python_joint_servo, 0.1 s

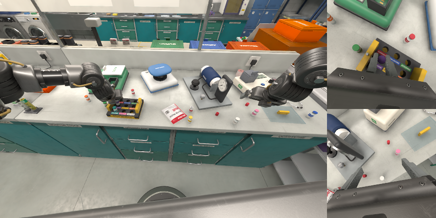R joints 118 71 -114 128 -84 -28 -5, 487 -501 177, 52 -30 -80, -50 -87 0, 110. L joints 97 28 -112 96 -61 -29 -17, 663 235 81, 57 8 -82, 14 -99 0, 21. Torso joints 766. Base. Camera 128 -8 578, 65 -6 -76, -10 -100 0
right.servo_j([2.052, 1.240, -1.983, 2.239, -1.458, -0.495, -0.085])
right.gripper.move(0.110)
left.servo_j([1.698, 0.496, -1.962, 1.673, -1.062, -0.509, -0.302])
left.gripper.move(0.021)
torso.move(0.766)
base.move(0.000, 0.000, 0.000)

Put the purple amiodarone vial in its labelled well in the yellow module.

left.servo_j([1.693, 0.496, -1.963, 1.671, -1.058, -0.511, -0.306])
left.gripper.move(0.015)
